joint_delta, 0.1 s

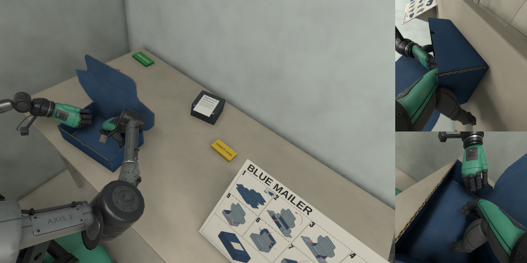R joints 51 26 -67 71 86 -56 -56, 481 -26 17, -3 1 -100, 9 100 0, 77, tips 13 2 124, 21 93 125, 3 96 124, -13 95 122, -27 93 108. L joints 4 29 -24 102 44 -38 -84, 490 130 25, 72 10 -68, -9 99 6, 49, tips 16 10 123, 20 -54 126, 4 -55 126, -12 -56 122, -28 -57 109. Torso joints 319. Base. Camera 137 -512 775, 59 25 -76, 52 -84 13

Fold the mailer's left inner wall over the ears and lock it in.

R495493497479504498487501t502498500i500500500m500498501r500500500l500503499 L514532475480595555427498t500500500i500504499m500501499r500500500 T499 B500500500
